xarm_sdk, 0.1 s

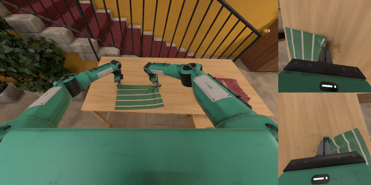R 674 -186 890, -20 -51 -84, -98 7 19, 3. L 668 189 891, -22 0 -98, 98 0 -22, 2. Base. Head 0 57. Camera 129 1 1607, 53 0 -85, 0 -100 0
right.set_servo_cartesian([673.7, -185.7, 889.9, 167.1, -30.8, -87.5])
right.set_gripper_position(22)
left.set_servo_cartesian([667.9, 188.6, 891.4, -167.4, 0.3, 89.9])
left.set_gripper_position(19)
base.move(0.0, 0.0, 0.0)
head.move(0.1, 57.4)

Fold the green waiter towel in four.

right.set_servo_cartesian([659.3, -185.6, 892.0, 171.0, -29.5, -91.0])
right.set_gripper_position(8)
left.set_servo_cartesian([650.6, 187.9, 893.4, -170.1, 0.3, 90.0])
left.set_gripper_position(16)
base.move(-0.1, -0.1, 0.0)
head.move(0.1, 57.3)
